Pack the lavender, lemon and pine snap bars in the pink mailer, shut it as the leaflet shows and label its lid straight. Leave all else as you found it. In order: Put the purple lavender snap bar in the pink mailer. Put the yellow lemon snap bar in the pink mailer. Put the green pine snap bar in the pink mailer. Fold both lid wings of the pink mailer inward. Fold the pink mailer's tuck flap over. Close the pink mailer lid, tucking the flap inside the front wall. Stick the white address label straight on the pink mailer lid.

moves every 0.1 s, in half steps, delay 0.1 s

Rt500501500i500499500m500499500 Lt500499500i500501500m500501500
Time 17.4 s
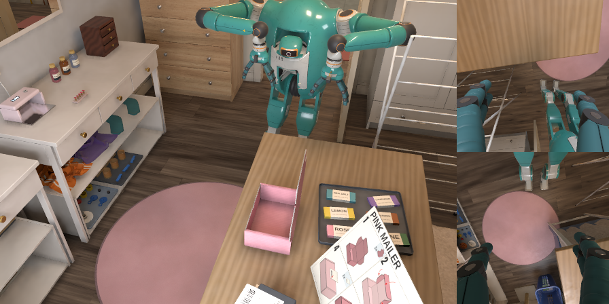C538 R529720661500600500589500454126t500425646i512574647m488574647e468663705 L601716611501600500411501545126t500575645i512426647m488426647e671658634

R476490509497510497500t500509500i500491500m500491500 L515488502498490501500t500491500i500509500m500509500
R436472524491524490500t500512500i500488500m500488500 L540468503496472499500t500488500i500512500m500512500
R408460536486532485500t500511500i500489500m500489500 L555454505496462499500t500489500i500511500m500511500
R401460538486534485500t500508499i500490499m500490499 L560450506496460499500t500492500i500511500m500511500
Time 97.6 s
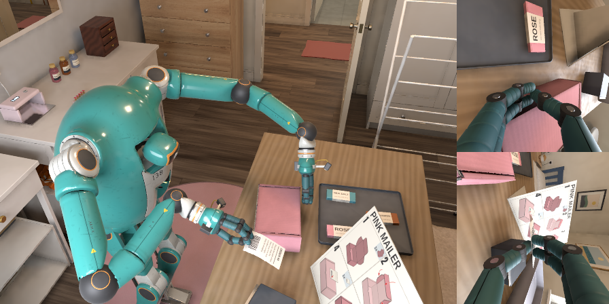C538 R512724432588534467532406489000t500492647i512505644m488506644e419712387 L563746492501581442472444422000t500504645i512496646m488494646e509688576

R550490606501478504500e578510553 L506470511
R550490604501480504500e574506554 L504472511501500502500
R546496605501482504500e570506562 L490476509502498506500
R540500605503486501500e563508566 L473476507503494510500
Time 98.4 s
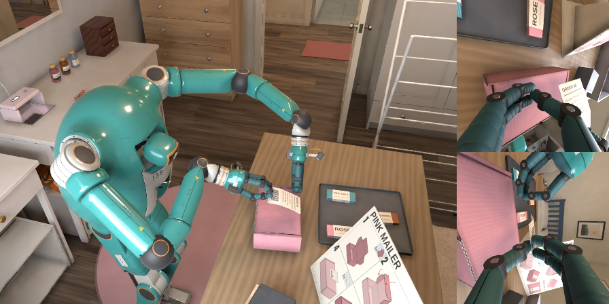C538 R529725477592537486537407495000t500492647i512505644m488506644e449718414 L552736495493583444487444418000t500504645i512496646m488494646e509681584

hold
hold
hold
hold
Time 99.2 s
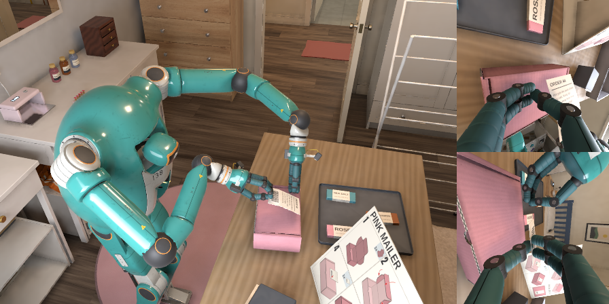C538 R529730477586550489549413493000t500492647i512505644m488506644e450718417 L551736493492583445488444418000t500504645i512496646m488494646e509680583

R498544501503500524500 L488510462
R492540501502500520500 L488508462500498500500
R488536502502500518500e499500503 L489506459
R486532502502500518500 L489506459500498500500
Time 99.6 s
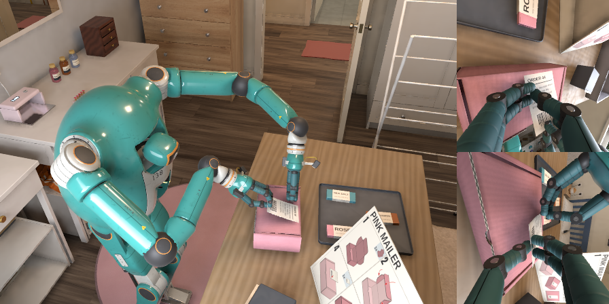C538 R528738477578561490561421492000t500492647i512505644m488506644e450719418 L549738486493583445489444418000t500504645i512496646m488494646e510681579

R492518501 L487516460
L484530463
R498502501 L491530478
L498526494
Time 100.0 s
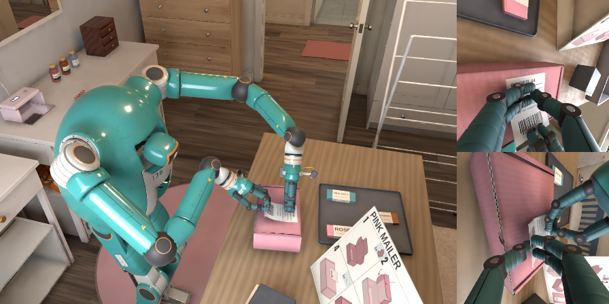C538 R526742477574566490566425491000t500492647i512505644m488506644e450719418 L546743478493583445489444418000t500504645i512496646m488494646e510683572

L499526504
L498530507t500497499
L498528507
L499526504
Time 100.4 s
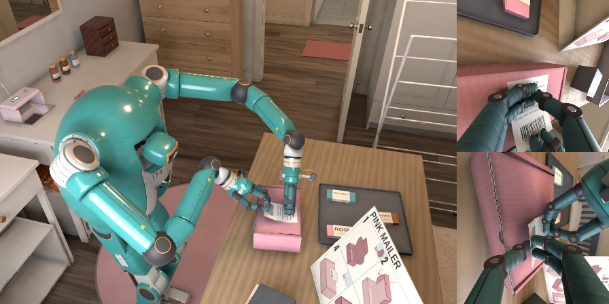C538 R526742477574566490566425491000t500491647i512505644m488505643e450719418 L546745478494582444489443418000t500506646i512500644m488499644e509685572

hold
Lt500496498
R502496499t500501498i500501501m500501502 Li500496501m500494502
R504492499t500500499m500500501
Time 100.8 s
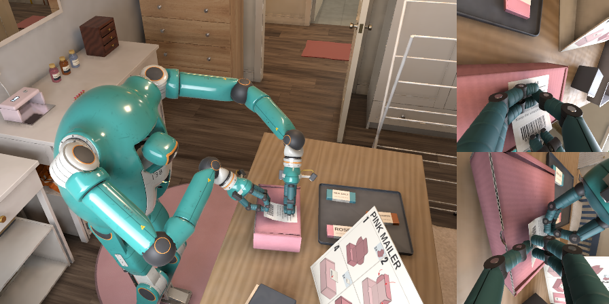C538 R526742477574567490566425491000t500491647i512505644m488506643e450719418 L546745478494583444489444418000t500507646i512501644m488500643e509685572

R506490500t500499500i500501500m500501500
R508488499t500498501i500502500m500502499 Li500496502
R508488499501500502500t500497500i500503499m500503499 Lt500496499
R514482498502500506500t500496500i500505500m500505500 Li500496502
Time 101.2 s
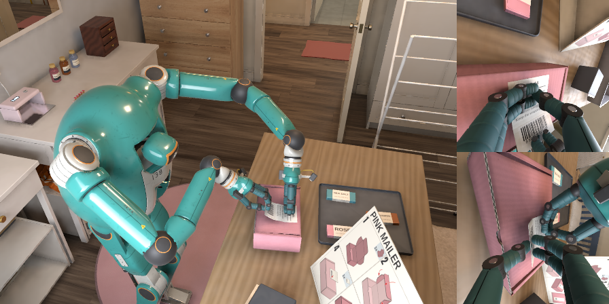C538 R527740477574567490566425491000t500490647i512507644m488507644e450719418 L546745478494583444489444418000t500507645i512501644m488500643e510685572

R520476496501500510500t500491498i500507501m500508501
R524472497501500516500t500492498i500506502m500506502 Li500495502
R526474496502500525500t500494498m500504502 Lt500497498
R523476495503500530500t500498498i500503501
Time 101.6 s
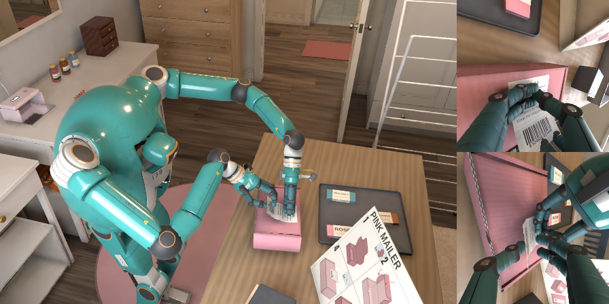C538 R531736477567574491573433490016t500480646i512513645m488514645e454715420 L546745478494583444489444418000t500507646i512501644m488500643e510685572

R518480496505500534500i500502501m500501501
R511484496505500534500t500502499
R508486498505500534500t500504499 L497524503
R499484498505500534500t500505499 Li500494502
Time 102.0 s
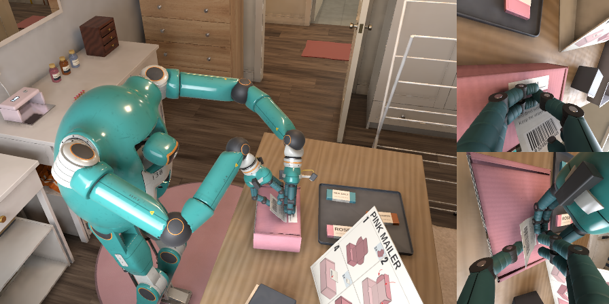C538 R534733477544590494589456488019t500479645i512515647m488516646e462705426 L546745478494583444489444418000t500508645i512501644m488501642e510685572

R489482499504500532500t500505499 Lt500497499
R477482501503500522500t500505499 Lm500493503
R471482503501500510500e505480490
R480488502
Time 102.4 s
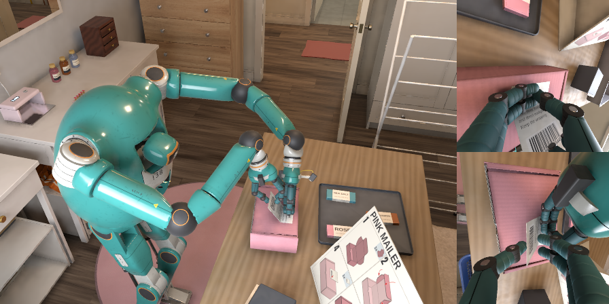C538 R531731477529596497595471487015t500483646i512515647m488516646e465702429 L546745478493583444489444418000t500508645i512501644m488501643e510685572

R491490499 Li500494502
hold
hold
Rt500499500 Lt500498499
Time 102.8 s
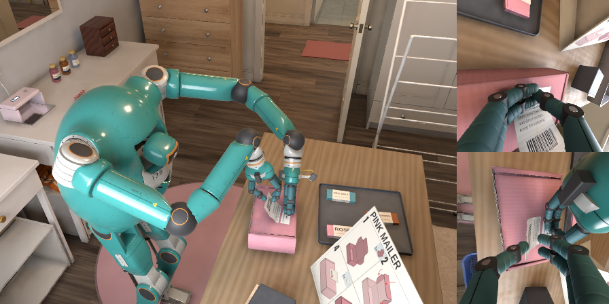C538 R528729477528596497595472487013t500485645i512515647m488516646e465700427 L546745478494583444489444418000t500508645i512501644m488500643e510685572

Rt500498501
R504506499
R506506498
hold
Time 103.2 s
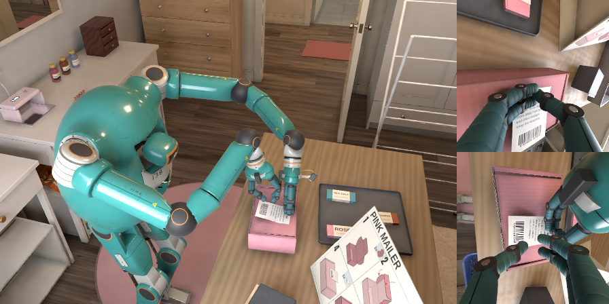C538 R528730477528596497595472487015t500483645i512515647m488516646e465700427 L546745478494583444489444418000t500508645i512501643m488500643e510685572

Li500493503
hold
hold
R507498475 L500504500i500493502
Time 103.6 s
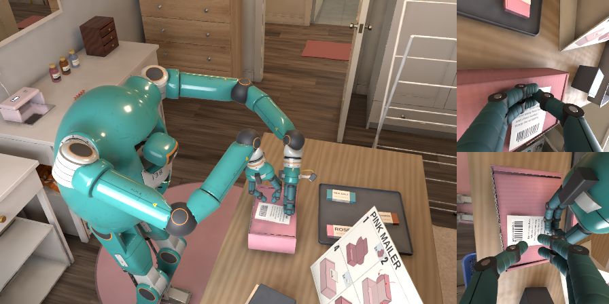C538 R529730477528596497595472487015t500483646i512515647m488516646e465700428 L546745478494583444489444418000t500508645i512501644m488500643e510685572

R510496446 L495486497
R513492429 L478478497500502500500e502478512
R511490423 L459476496498506501500t500499499e500476519
R510492419 L448488500498506501500t500496498i500502500m500502500
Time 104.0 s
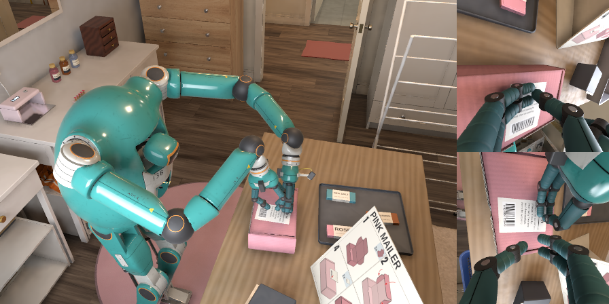C538 R531729465528596497595472487015t500483646i512515647m488516646e463700422 L543741477493583445488445418000t500506644i512494645m488494645e510683573

R512494412 L448502500500506500500t500492496i500506498m500505498
R515494407 L468516500t500492497
R515492409 L489524499t500496499i500504499m500502499
R515494415 L499530504t500500501i500500501m500499501
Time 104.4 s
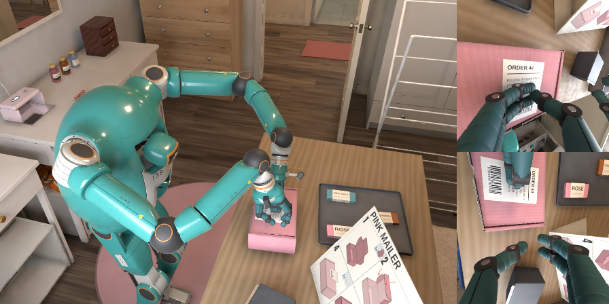C538 R534726444528596497595472487015t500483646i512515647m488516646e457697410 L534743477491583445485444418000t500503643i512496645m488495645e510681576

R511494429498500501500 L501526510
R505498456 L501518508
L500514506i500498500
L498494501t500498499
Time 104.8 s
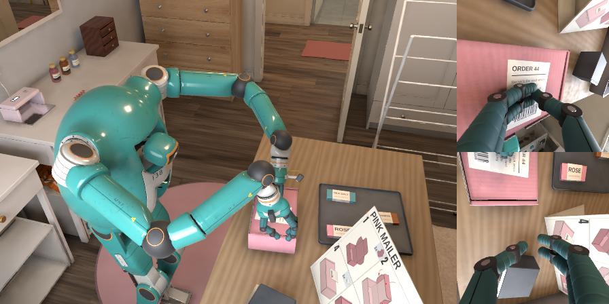C538 R535725434528596496595472487015t500483646i512515647m488516646e455695407 L534745478491583444485444419000t500506645i512498645m488497645e509683577

L491478497i500497501m500497501
L466474498m500499500
L443486505
L456510508i500501500
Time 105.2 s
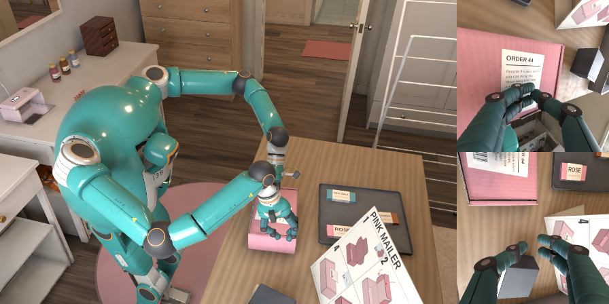C538 R535725434528596496595472487015t500483646i512515647m488516646e456695407 L529741478491583445485444418000t500505644i512495646m488494646e510680578

L483526505
L500532506
L503528510
L501520508t500498500
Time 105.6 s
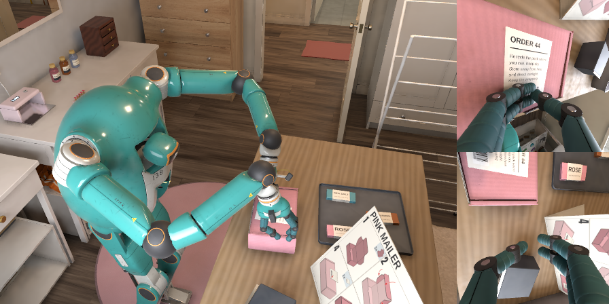C538 R535725434528596496595472487015t500483646i512515647m488516646e456695407 L525745480491583445485444419000t500505644i512497645m488496645e509681581

hold
Lt500497499
hold
R502500499 Li500497501
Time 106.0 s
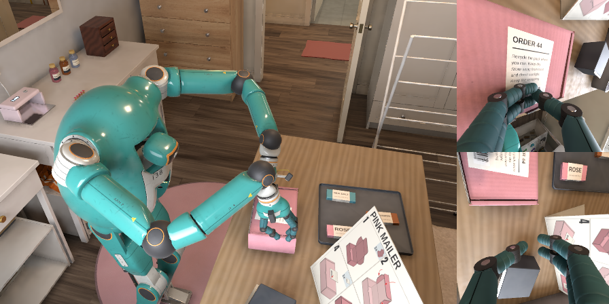C538 R535725434528596496595472487015t500483646i512515647m488516646e455695407 L525745480491583445485444419000t500506645i512499645m488498644e509681581

hold
Lt500498499
hold
R502498499
R500496500 Li500496501
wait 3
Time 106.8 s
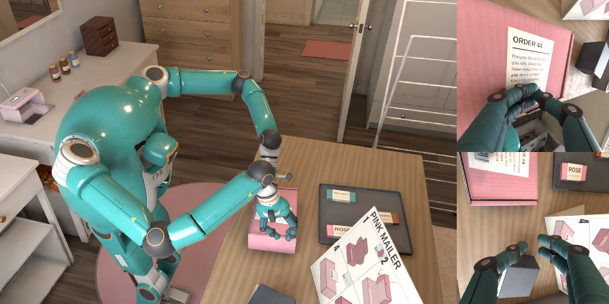C538 R535725434528596496595472487015t500483646i512515647m488516646e456695407 L525745480491583445485444419000t500507645i512499644m488498644e509681581

L501486504t500499499i500495502m500495502
L503460510t500507500i500487502m500489502
L515440533t500517501i500481502m500484502
L524442568t500519501i500481501m500484501
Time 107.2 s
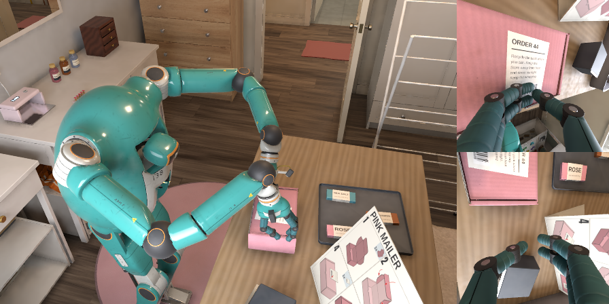C538 R535725434528596496595472487015t500483646i512515647m488516646e456695407 L526740482491583445485444418001t500509645i512492646m488491646e509679582

L528448588
L532450593t500506500i500494500
L531450591
L531450591e473470559
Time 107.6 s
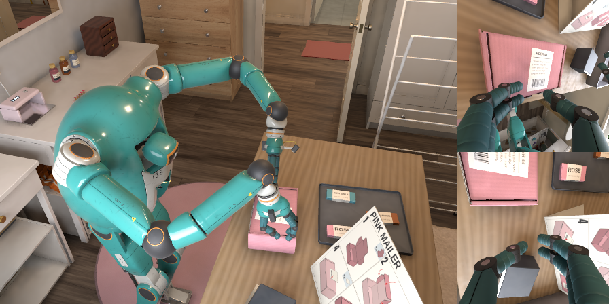C538 R535725434528596496595472487015t500483646i512515647m488516646e456695407 L532728500491583445485444418032t500525646i512476647m488478647e505673596

L531450591500502500500t500499500e471470553
L529452585i500501500e473476546
L517474553
L508494518t500499500
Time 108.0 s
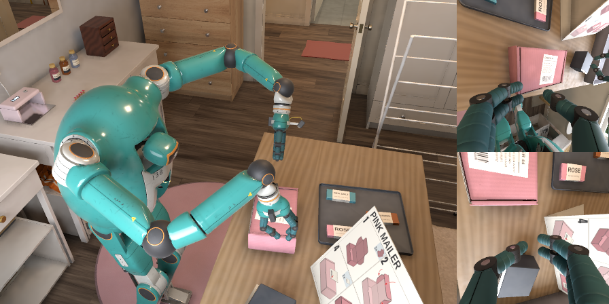C538 R535725434528596496595472487015t500483646i512515647m488516646e455695407 L538717519491583445485444419031t500525646i512476647m488477647e499667609

L502500499
hold
hold
hold
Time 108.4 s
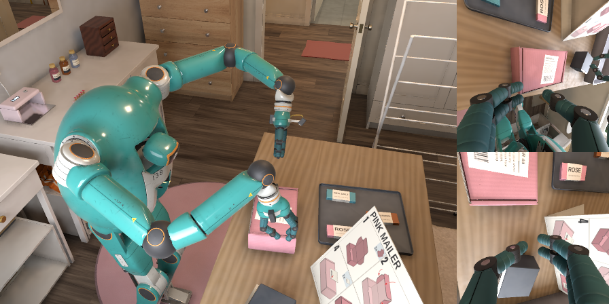C538 R535725434528596496595472487015t500483646i512515647m488516646e456695407 L539717519491583445485444418030t500524646i512477647m488477647e498666610

hold
hold
hold
hold
